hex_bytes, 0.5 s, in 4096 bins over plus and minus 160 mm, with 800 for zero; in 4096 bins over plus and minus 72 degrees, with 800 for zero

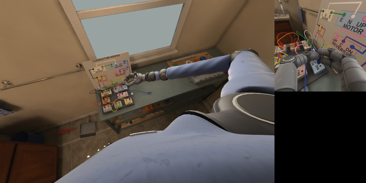R -114 736 567, -90 41 16, 18 1 98, 0, tips 0 -13 161, 15 2 158, -15 11 162. Base. Head -19 58. Camera 1733, 0 85 52, 100 0 0

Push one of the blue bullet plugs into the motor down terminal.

6B88C6998800800800FFF800800800800800800800800800800800800800800
